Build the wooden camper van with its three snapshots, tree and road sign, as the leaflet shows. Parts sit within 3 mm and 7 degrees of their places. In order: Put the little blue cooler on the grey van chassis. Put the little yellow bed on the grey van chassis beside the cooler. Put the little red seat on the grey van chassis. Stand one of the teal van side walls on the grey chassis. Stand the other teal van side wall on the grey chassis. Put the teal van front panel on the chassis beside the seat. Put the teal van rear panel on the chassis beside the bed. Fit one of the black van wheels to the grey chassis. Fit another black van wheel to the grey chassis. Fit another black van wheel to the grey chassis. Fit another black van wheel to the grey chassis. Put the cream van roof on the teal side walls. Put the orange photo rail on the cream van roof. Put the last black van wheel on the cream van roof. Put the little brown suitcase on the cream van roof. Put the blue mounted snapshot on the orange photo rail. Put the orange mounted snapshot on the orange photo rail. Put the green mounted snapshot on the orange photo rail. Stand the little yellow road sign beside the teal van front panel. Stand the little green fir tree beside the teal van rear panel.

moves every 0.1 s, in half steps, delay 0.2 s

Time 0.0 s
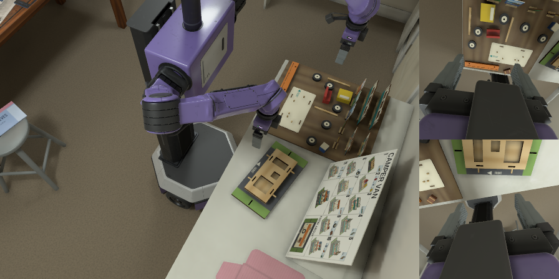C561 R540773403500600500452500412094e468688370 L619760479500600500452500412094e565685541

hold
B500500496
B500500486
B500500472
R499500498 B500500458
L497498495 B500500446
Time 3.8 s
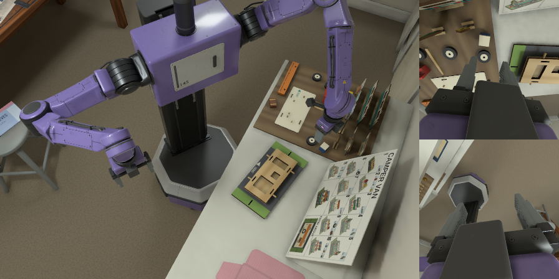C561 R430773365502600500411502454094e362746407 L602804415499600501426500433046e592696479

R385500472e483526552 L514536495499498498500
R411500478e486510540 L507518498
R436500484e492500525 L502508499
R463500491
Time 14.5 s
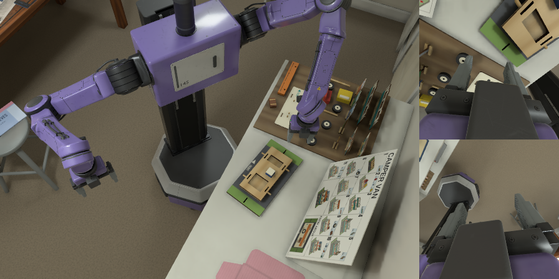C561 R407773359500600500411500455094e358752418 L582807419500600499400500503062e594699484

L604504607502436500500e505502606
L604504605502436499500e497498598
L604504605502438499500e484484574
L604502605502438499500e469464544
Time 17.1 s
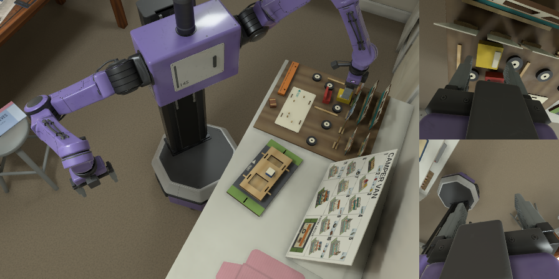C561 R407773359500600500411500455094e358752418 L637814475500600500459500409062e591692498

L500542500
L500534500
L500524500
L500514500
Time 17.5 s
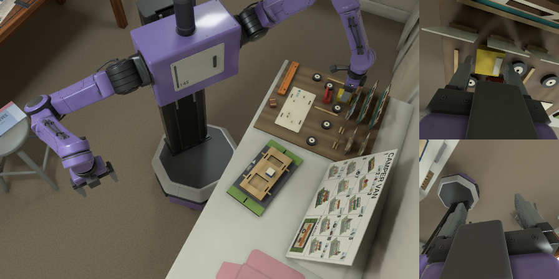C561 R407773359500600500411500455094e358752418 L637821476500600500459500409062e594696496

L500506500
hold
hold
L500500500500500500460
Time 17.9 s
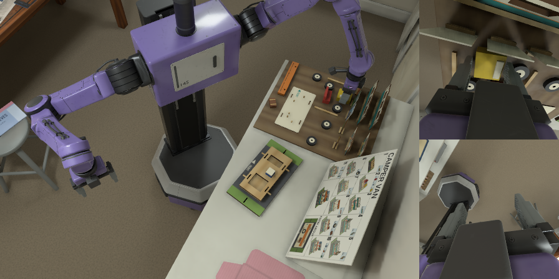C561 R407773359500600500411500455094e358752418 L637822476500600500459500409062e595698496

L500500500500500500460
L500500500500500500460
L500500500500500500490
L500500500500500500490
L500500500500500500490
L500498500
L500492500
L499484498
L494468492
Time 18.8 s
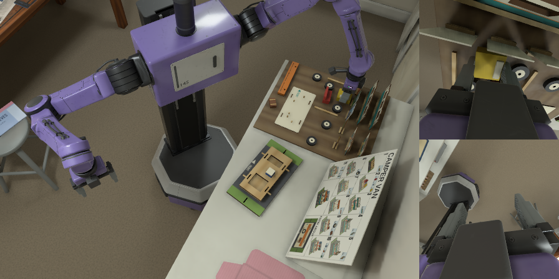C561 R407773359500600500411500455094e358752418 L637822476500600500459500409051e595697496

L483456484
L465444467500502500500
R498500500 L446438450500504500500
L425440428502506500500
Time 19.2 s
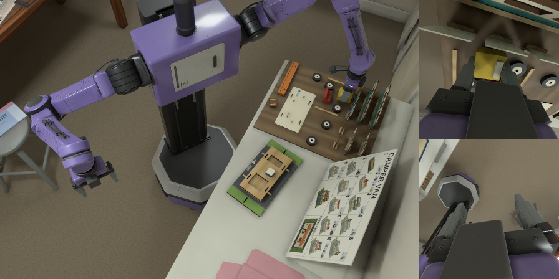C561 R407773359500600500411500455094e358752418 L636818474500600500459500409051e592693495

L410448414502508500500
L400460404501508502500
L395472398501510502500
L391484397501510502500
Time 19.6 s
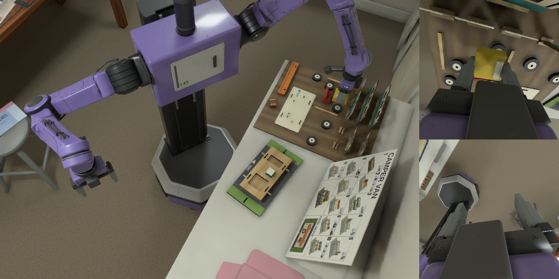C561 R407773359500600500411500455094e358752418 L625808463501600501456501410051e582684488

L390492395501510502500
L388498395500508502500e452488433
L388498393500508502500e452492435
L388498393500508500500e450496434
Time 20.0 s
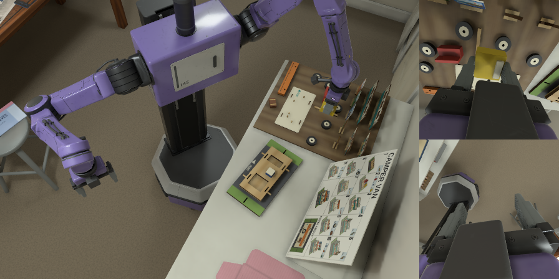C561 R407773359500600500411500455094e358752418 L610806449500600502452502413051e576681479

L390498393500510500500e446500433
L388500395501510502500
L388498393501510502500
L388498393500508502500
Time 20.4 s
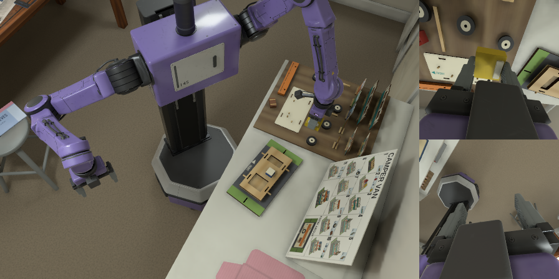C561 R407773359500600500411500455094e358752418 L591805430501600503447503415051e565680466

L388498393500508502500
L388498393500508502500
L388498393500510502500
L389500391500510502500
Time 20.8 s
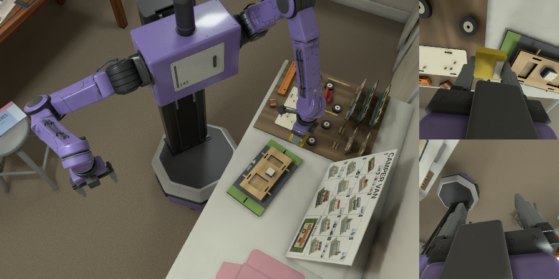C561 R407773359500600500411500455094e358752418 L576805415501600503444503417051e557681458

L389502391500510502500
L388504393500508502500
L392506396500508502500e459548447
L401514408500508502500e481552450
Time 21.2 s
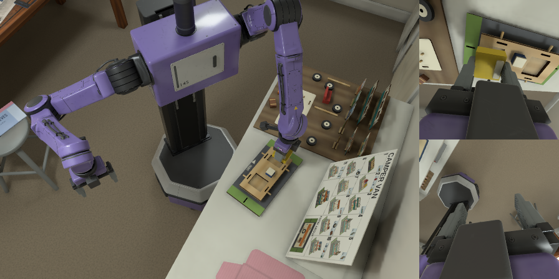C561 R407773359500600500411500455094e358752418 L556805396500600504439504421051e545687446

L418522421500506502500e501554455
L442530443500504502500e513550462
L464534462e518544469
L482530481e515532479
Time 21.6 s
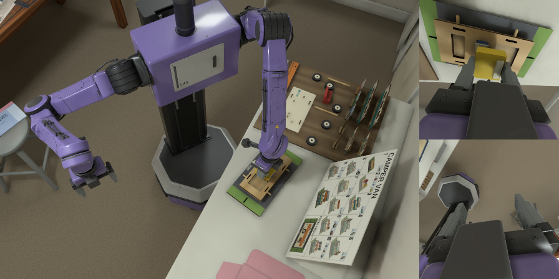C561 R407773359500600500411500455094e358752418 L541807382500600505436504423051e543695439

L494522492e509520488
L499512498e503510495
L500506500e503506497
hold
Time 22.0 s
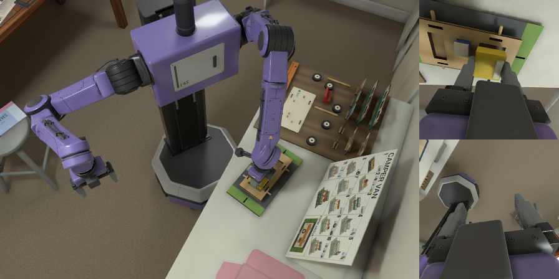C561 R407773359500600500411500455094e358752418 L538812378499600505435503424051e545699436

hold
L500500500
hold
hold
